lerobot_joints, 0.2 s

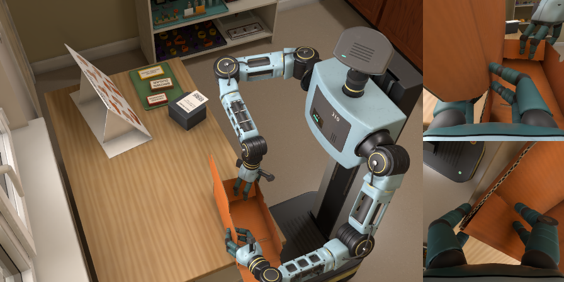R joints 85 26 -103 113 76 -76 54, 375 -34 52, 6 2 -100, 82 57 6, 71, tips 19 -44 131, 19 43 131, -19 44 131, -19 -41 132. L joints 21 22 -7 73 99 -86 1, 511 130 85, 8 -97 -24, -100 -6 -6, 0, tips 19 -1 127, 19 -13 130, -19 -10 132, -19 2 128. Torso joints 664. Base. Camera 900 776 1477, -27 -57 -77, -91 41 1
{"right_j1.pos": 84.7, "right_j2.pos": 26.2, "right_j3.pos": -103.3, "right_j4.pos": 112.8, "right_j5.pos": 76.1, "right_j6.pos": -76.4, "right_j7.pos": 54.4, "right_grip.pos": 63, "right_thumb_x.pos": 18.7, "right_thumb_y.pos": -44.2, "right_thumb_z.pos": 130.5, "right_index_x.pos": 18.6, "right_index_y.pos": 42.7, "right_index_z.pos": 131.4, "right_middle_x.pos": -18.6, "right_middle_y.pos": 43.6, "right_middle_z.pos": 130.8, "right_ring_x.pos": -18.6, "right_ring_y.pos": -41.2, "right_ring_z.pos": 131.6, "left_j1.pos": 21.4, "left_j2.pos": 21.9, "left_j3.pos": -7.2, "left_j4.pos": 73.3, "left_j5.pos": 99.1, "left_j6.pos": -86.1, "left_j7.pos": 0.6, "left_grip.pos": 0, "left_thumb_x.pos": 19.2, "left_thumb_y.pos": -1.3, "left_thumb_z.pos": 126.6, "left_index_x.pos": 18.6, "left_index_y.pos": -13.4, "left_index_z.pos": 130.2, "left_middle_x.pos": -18.6, "left_middle_y.pos": -10.0, "left_middle_z.pos": 131.9, "left_ring_x.pos": -18.6, "left_ring_y.pos": 1.8, "left_ring_z.pos": 127.5, "t1.pos": 664.3, "forward.pos": 0.0, "left.pos": 0.0, "turn_left.pos": 0.0}

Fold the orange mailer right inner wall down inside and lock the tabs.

{"right_j1.pos": 85.1, "right_j2.pos": 26.5, "right_j3.pos": -104.3, "right_j4.pos": 112.7, "right_j5.pos": 77.5, "right_j6.pos": -75.7, "right_j7.pos": 53.6, "right_grip.pos": 31, "right_thumb_x.pos": 18.7, "right_thumb_y.pos": -27.4, "right_thumb_z.pos": 130.1, "right_index_x.pos": 18.6, "right_index_y.pos": 19.2, "right_index_z.pos": 128.4, "right_middle_x.pos": -18.6, "right_middle_y.pos": 18.6, "right_middle_z.pos": 128.8, "right_ring_x.pos": -18.6, "right_ring_y.pos": -16.9, "right_ring_z.pos": 127.5, "left_j1.pos": 21.6, "left_j2.pos": 21.9, "left_j3.pos": -7.7, "left_j4.pos": 72.0, "left_j5.pos": 98.4, "left_j6.pos": -86.2, "left_j7.pos": 0.3, "left_grip.pos": 0, "left_thumb_x.pos": 18.1, "left_thumb_y.pos": -14.9, "left_thumb_z.pos": 118.0, "left_index_x.pos": 18.6, "left_index_y.pos": 17.3, "left_index_z.pos": 111.3, "left_middle_x.pos": -18.6, "left_middle_y.pos": 24.5, "left_middle_z.pos": 107.8, "left_ring_x.pos": -18.6, "left_ring_y.pos": -22.0, "left_ring_z.pos": 111.3, "t1.pos": 664.0, "forward.pos": 0.0, "left.pos": -0.1, "turn_left.pos": 0.0}
